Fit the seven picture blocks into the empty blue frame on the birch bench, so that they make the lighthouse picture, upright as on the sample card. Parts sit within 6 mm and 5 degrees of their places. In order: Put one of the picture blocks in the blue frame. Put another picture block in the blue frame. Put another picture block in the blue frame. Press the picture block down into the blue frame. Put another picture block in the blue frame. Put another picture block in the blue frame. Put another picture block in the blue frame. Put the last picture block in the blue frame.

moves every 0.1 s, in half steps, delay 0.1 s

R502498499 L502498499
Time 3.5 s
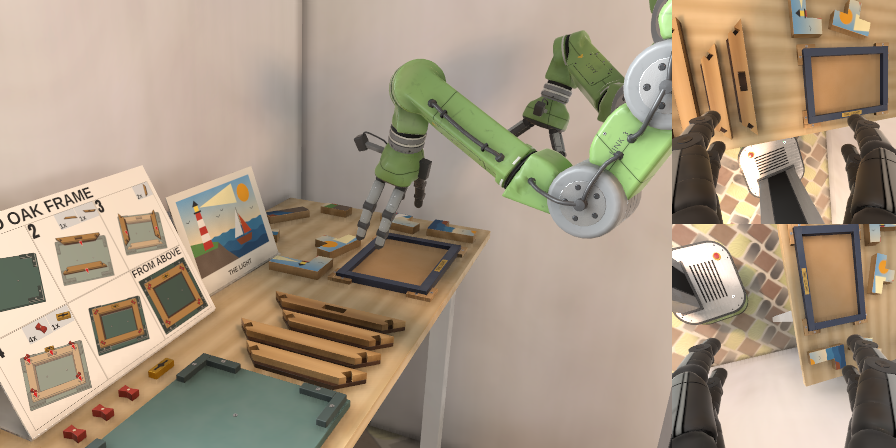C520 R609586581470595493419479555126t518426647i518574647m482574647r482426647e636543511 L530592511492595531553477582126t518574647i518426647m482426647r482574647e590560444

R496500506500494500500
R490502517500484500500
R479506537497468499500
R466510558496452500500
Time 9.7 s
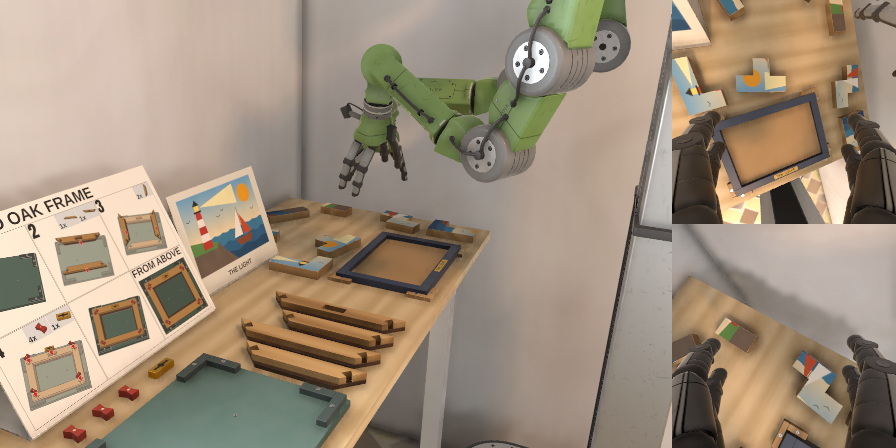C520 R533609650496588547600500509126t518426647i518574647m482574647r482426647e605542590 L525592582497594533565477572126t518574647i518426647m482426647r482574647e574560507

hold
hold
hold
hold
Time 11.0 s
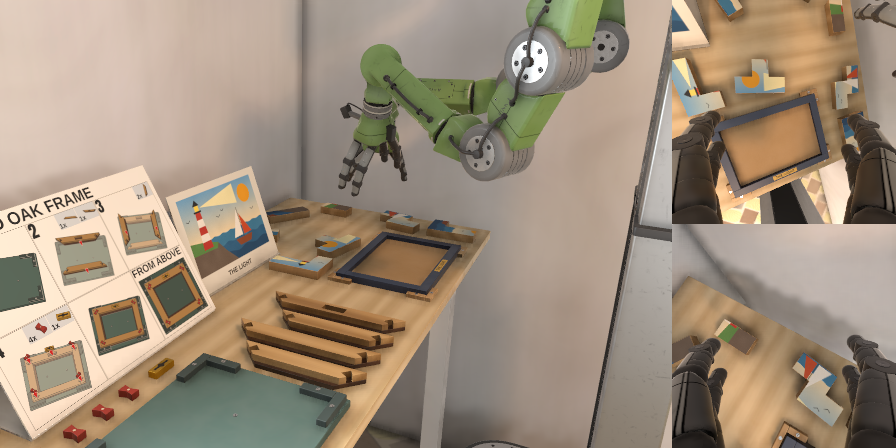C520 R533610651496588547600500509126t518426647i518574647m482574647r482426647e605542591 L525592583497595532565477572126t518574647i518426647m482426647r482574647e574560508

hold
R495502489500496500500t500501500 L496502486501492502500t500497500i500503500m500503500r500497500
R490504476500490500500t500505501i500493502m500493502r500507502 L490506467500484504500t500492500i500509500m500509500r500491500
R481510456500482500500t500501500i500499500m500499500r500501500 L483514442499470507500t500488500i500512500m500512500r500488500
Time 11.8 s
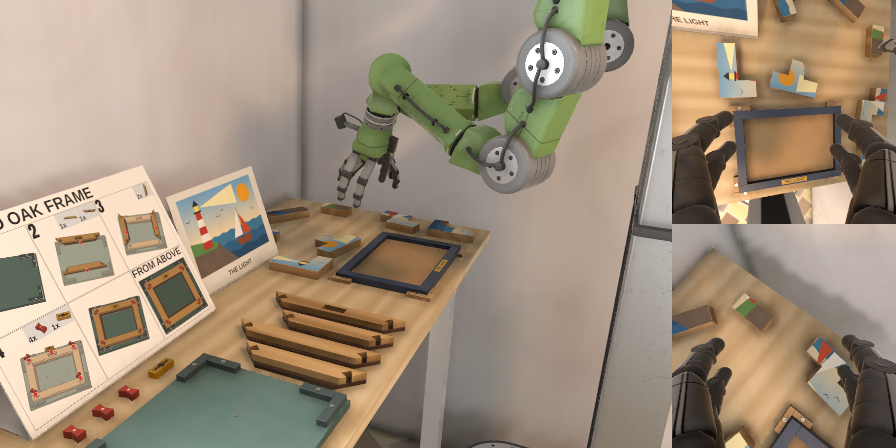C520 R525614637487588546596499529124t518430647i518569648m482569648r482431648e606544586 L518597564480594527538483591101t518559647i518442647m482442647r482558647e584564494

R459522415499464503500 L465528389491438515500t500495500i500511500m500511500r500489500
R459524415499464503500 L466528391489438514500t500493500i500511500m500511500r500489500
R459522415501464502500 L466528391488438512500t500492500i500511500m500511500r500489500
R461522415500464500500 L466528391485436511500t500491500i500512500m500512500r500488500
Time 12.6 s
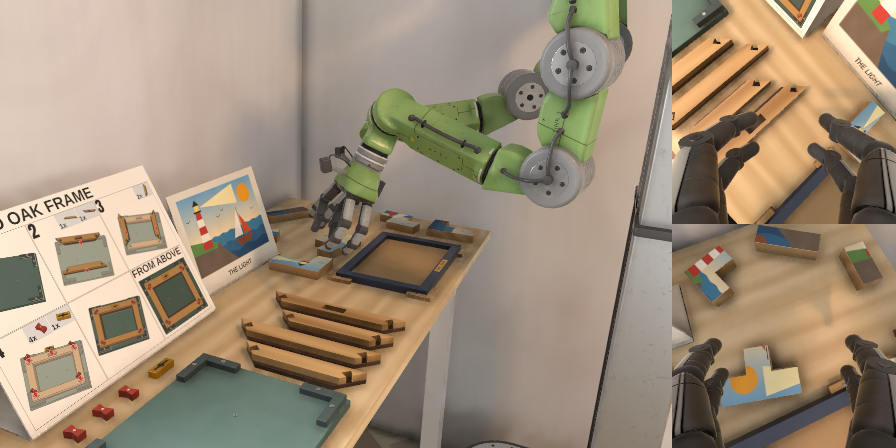C520 R507623602465587535570499572126t518427646i518572647m482572647r482428647e603547579 L503608518460590483456497590059t518541647i518466647m482466647r482534647e592564488

R486508467499486503500 L487510460493476503500t500492499i500515497m500515497r500485497
R494502485 L494504481496488502500t500498500i500501500m500501500r500499500
Lt500496499i500505499m500505499r500495499
Lt500499500i500494501m500494501r500506501
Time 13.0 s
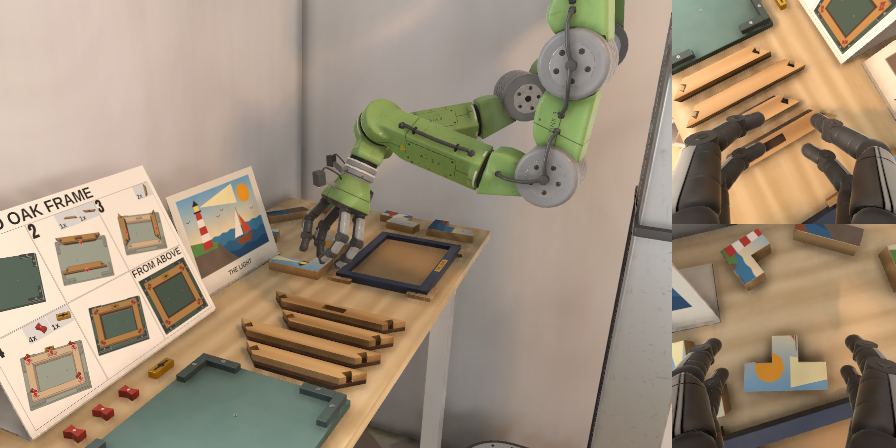C520 R504625596462587532563500577126t518427646i518572647m482572647r482428647e602547578 L500610510462589474443500582045t518534647i518473646m482473646r482527646e591564488

L503498501
hold
hold
R503500501 L503498501
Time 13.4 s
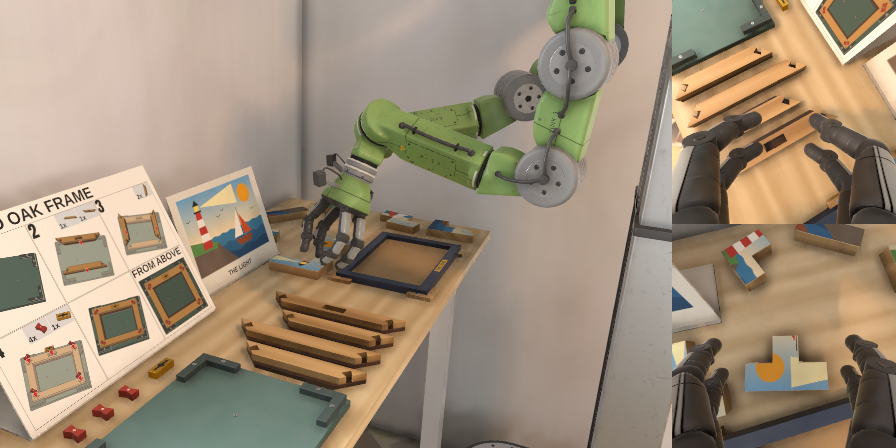C520 R504625596462587531563500577126t518427646i518572647m482572647r482428647e602547578 L500610510462588473443500582048t518533646i518468647m482468647r482532647e591564488

R501500502
hold
hold
hold
R504526500500498500500 L502498499
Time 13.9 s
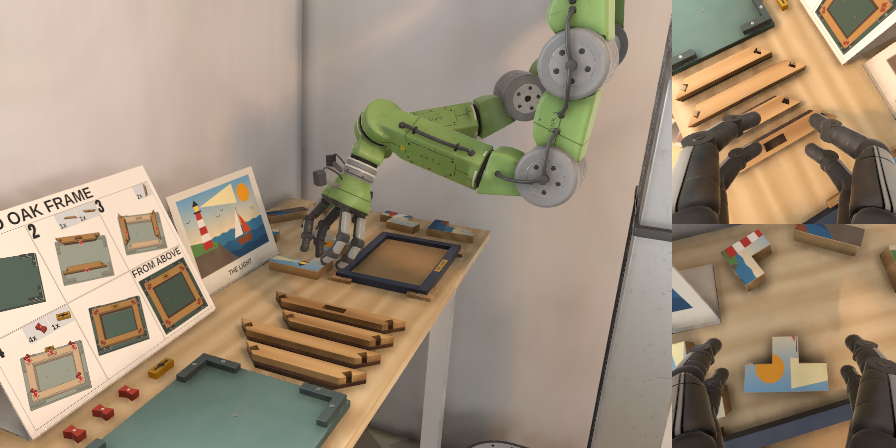C520 R504625596462587531563500577126t518427646i518572647m482572647r482428647e602547578 L500610510462588473443500582049t518533646i518468647m482468647r482532647e591564488

R504550500499498498500
R503550501
R501530502
R503514501
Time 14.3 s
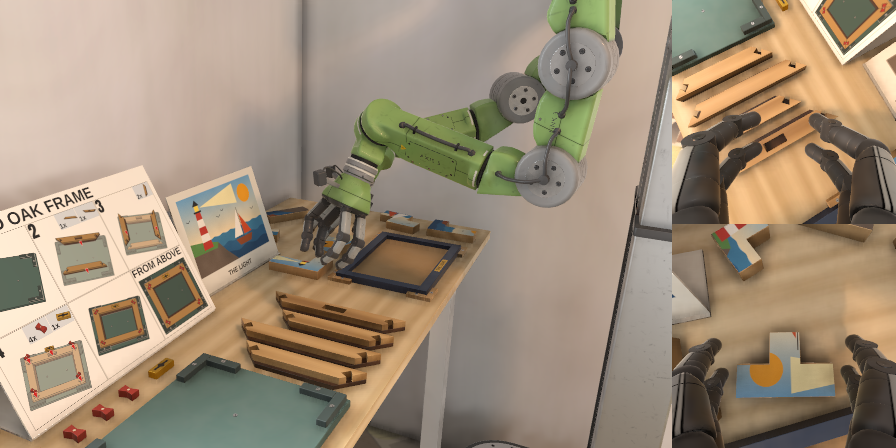C520 R504633596463588531563499578126t518427646i518572647m482572647r482428647e599548578 L500610510462588473443500582049t518533646i518468647m482468647r482532647e591564488

hold
R502498499
hold
Rm500497500r500503500
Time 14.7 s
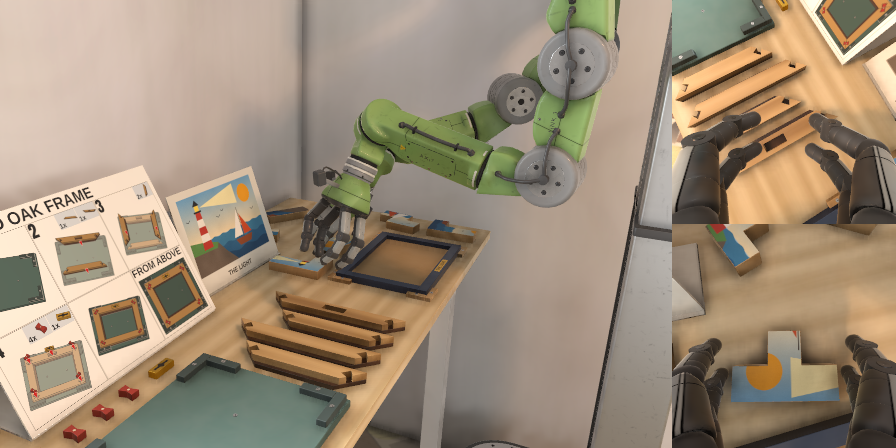C520 R504635596462587531563500578126t518427646i518572647m482572647r482428647e599549578 L500610510462588473443500582049t518533646i518468647m482468647r482532647e591564488

Rm500494501r500506501
Rm500494501r500506501
Rm500493501r500507501
Rm500493500r500506500
Rm500493500r500506500
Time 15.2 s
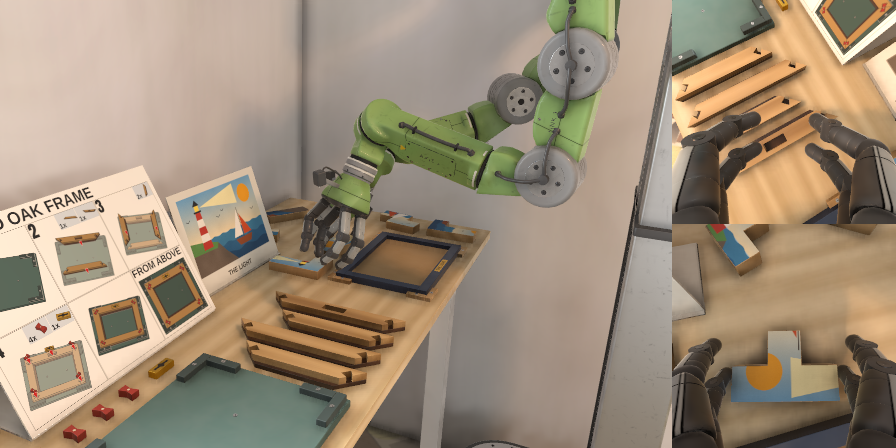C520 R504635596462587531563500578126t518427646i518572647m482567647r482434648e599549578 L500610510462588473443500582049t518533646i518468647m482468647r482532647e591564488

Rm500492501r500508501
Rm500488501r500511501
Rm500485502r500513502
hold
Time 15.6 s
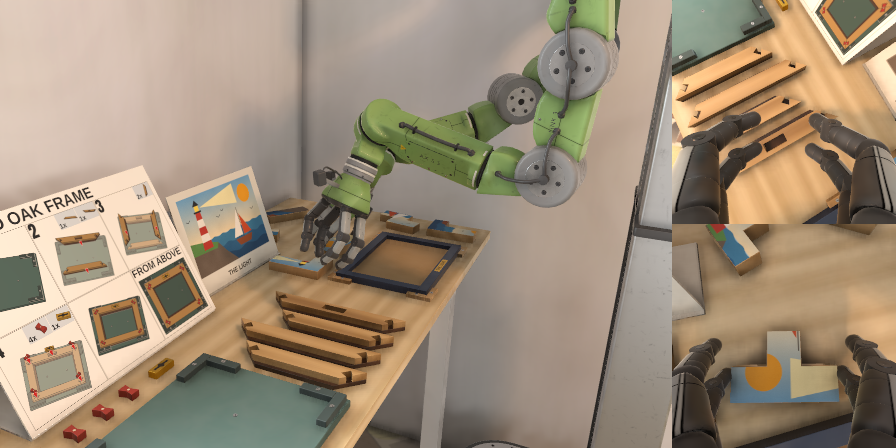C520 R504635596462587531563500578126t518428646i518572647m482565647r482434647e599549578 L500610510462588473443500582049t518533646i518468647m482468647r482532647e591564488

hold
R502486499
R502472499
R502454499
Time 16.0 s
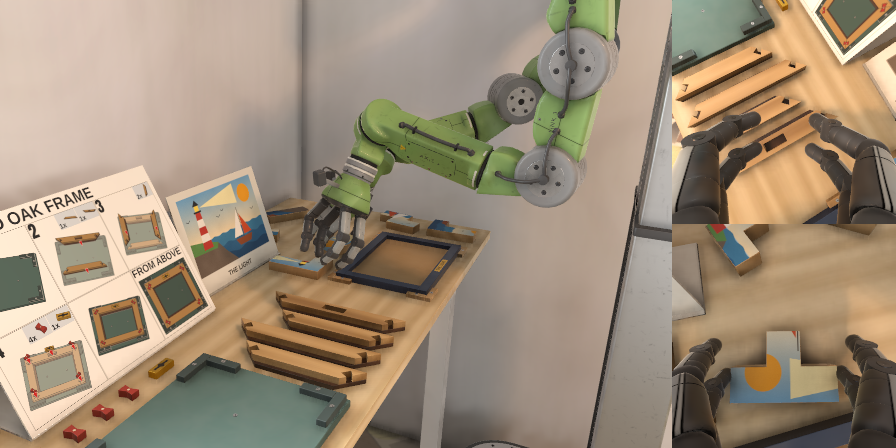C520 R504633596462587531563500578126t518428646i518572647m482564646r482434646e600548578 L500610510462588473443500582049t518533646i518468647m482468647r482532647e591564488

R504446500
R503450501
R501464502
R500480500
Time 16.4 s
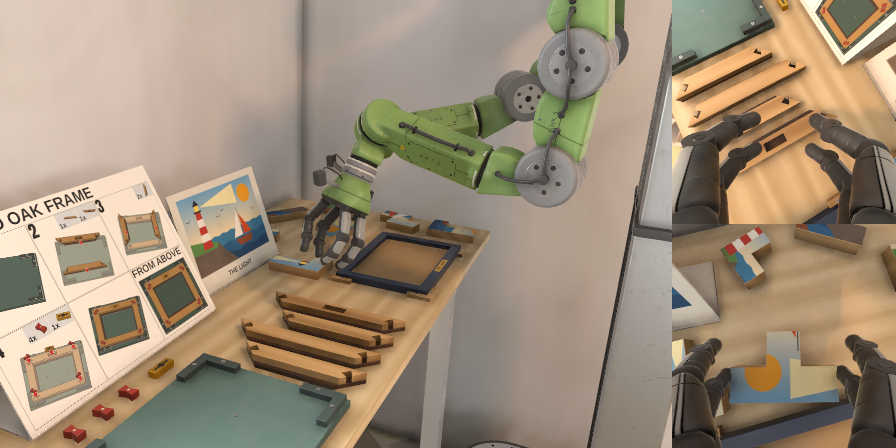C520 R505624596462587531563500578126t518428646i518572647m482564646r482434646e602547578 L500610510462588473443500582049t518533646i518468647m482468647r482532647e591564488

hold
hold
hold
R506500499500510500500
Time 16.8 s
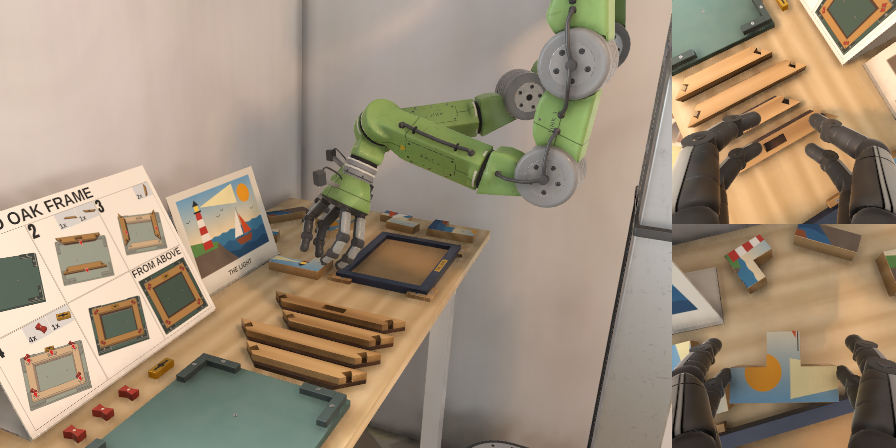C520 R504622596462587531563500578126t518428646i518572647m482564646r482434646e602546578 L500610510462588473443500582049t518533646i518468647m482468647r482532647e591564488

R512498502500522500500
R520498500500538500500
R524498500500552500500
R529498501500564500500
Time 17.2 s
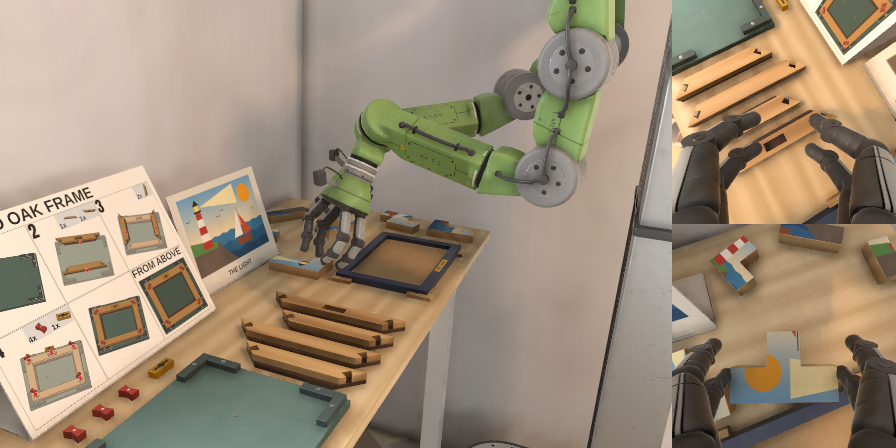C520 R507622596469587537577500564126t518428646i518572647m482564646r482434646e600546577 L500610510462588473443500582049t518533646i518468647m482468647r482532647e591564488

R532500499500572500500
R534500498502574499500
R536498497502576499500
R536496497500576500500
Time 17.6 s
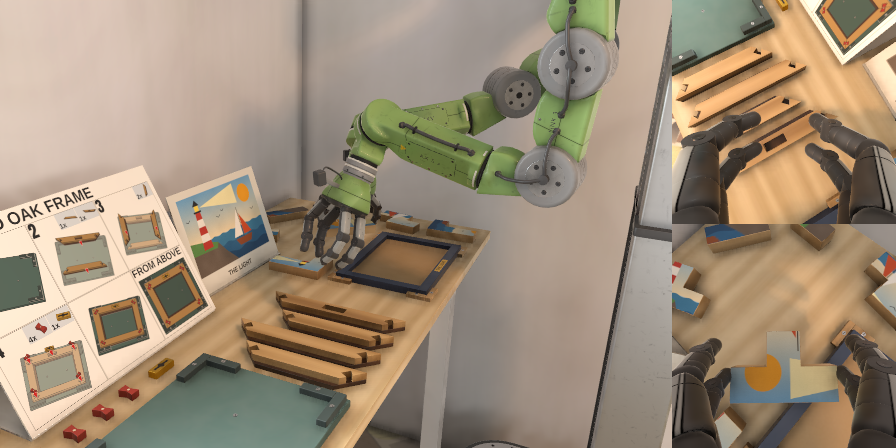C520 R513623597488587547597500524126t518428646i518572647m482564646r482434646e594545575 L500610510462588473443500582049t518533646i518468647m482468647r482532647e591564488

R536498497500576500500e446476497
R536498497499576498500e446472502
R536498497499576498500
R535498496499576498500
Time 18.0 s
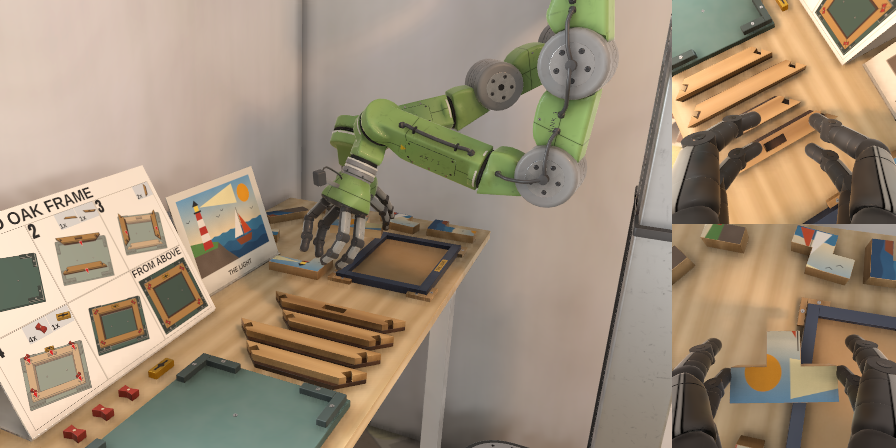C520 R522622596517587546593500464126t518428646i518572647m482564646r482434646e582540575 L500610510462588473443500582049t518533646i518468647m482468647r482532647e591564488

R535496496500574500500
R533498496500574500500
R535498496499574498500
R533498495499574498500
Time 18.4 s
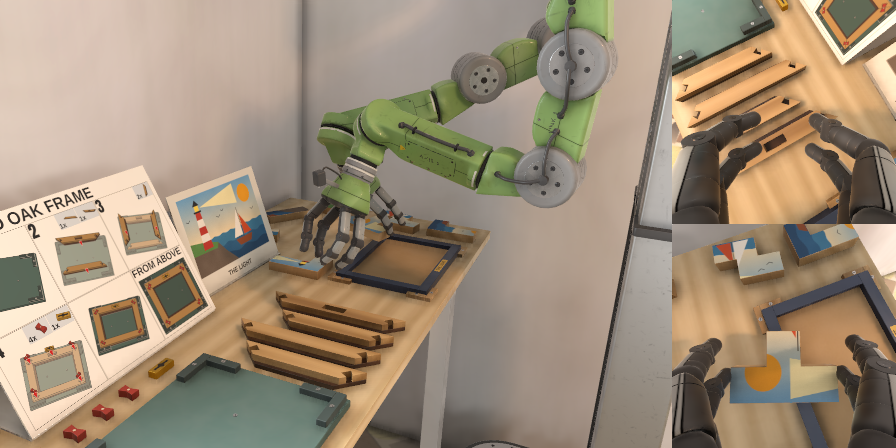C520 R529622595536587533566501425126t518428646i518572647m482564646r482434646e578538577 L500610510462588473443500582049t518533646i518468647m482468647r482532647e591564488

R534498494500574500500
R533498495498574501500
R533500495498574501500
R530502494500572500500
